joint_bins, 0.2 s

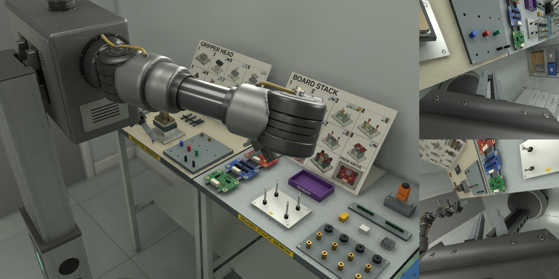R joints 95 74 -118 117 -38 24 -45, 397 -306 1108, 0 71 -71, 0 -71 -71, 22. L joints 46 55 -103 124 -8 -24 -82, 330 147 945, 23 -66 -71, -41 -73 55, 8. Torso joints 927. Base. Camera -270 -1026 1774, 49 68 -54, 80 -60 -1

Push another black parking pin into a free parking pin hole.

128 128 128 129 128 127 128 52 129 146 132 122 120 156 188 0 128 128 128 128
